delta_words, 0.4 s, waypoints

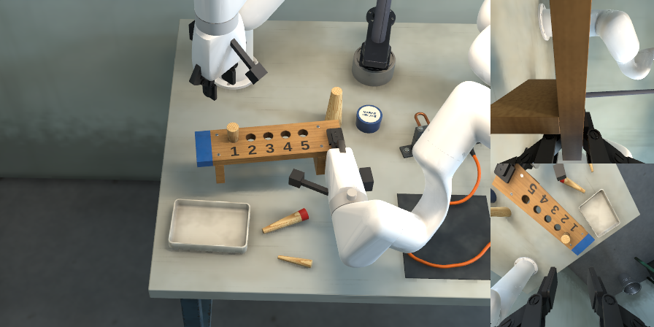R -55 1126 1053, -1 100 0, -66 0 -75, 44. L 178 1310 1050, -10 1 99, -1 -100 1, 18. Camera 1436, 0 80 61, 100 1 0

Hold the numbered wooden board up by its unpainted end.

R right 25 down 45 away 2 cw 2 L up 25 tipleft 1 close 17
